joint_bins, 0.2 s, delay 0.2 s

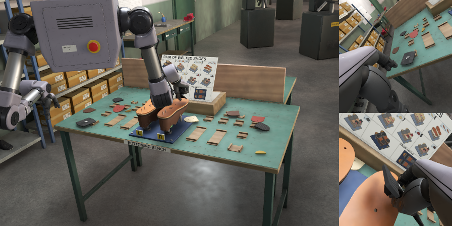R joints 2 10 93 -12 -64 38, 487 -387 160, 1 -1 -100, 84 -54 1, 0, tips 10 43 122, 21 51 123, 5 46 63, -12 43 56, -28 40 51. L joints -38 15 135 10 -50 0, 306 289 220, 16 0 -99, -97 18 -16, 96, tips 15 10 124, 25 -100 126, 5 -104 126, -11 -40 66, -27 -37 59. Torso joints 662. Base. Camera -1262 -279 837, 92 -2 -40, -5 -100 -7

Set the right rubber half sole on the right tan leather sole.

128 127 125 127 131 129 0 128 128 128 128 128 128 128 128 128 128 128 128 128 128 128 128 128 128 128 128 128 255 128 128 128 128 128 128 128 128 128 128 128 128 128 128 128 128 128 128 128
